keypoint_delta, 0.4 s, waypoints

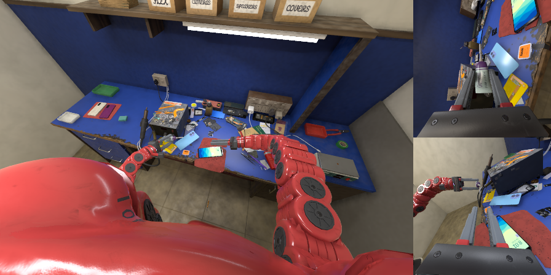R 39 659 448, -96 23 14, 25 54 80, 22. L -215 668 478, 49 37 79, 13 86 -49, 32. Camera 804, 0 81 59, 100 0 0

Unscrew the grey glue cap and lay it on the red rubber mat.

R441471507499499500502520478 L522561471505364545494362487
